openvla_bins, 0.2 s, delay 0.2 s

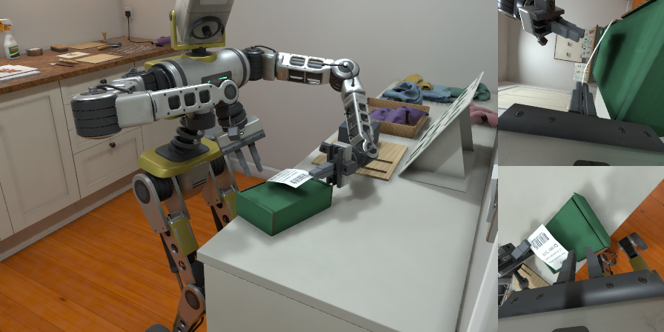R 10 8 1065, 35 85 40, -90 42 -10, 20. L 167 23 1089, -76 28 -58, 4 92 38, 0. Base. Camera 597, 1 -90 -43

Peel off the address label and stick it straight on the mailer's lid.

143 130 146 111 107 136 46 127 135 130 128 128 128 0 128 128 128
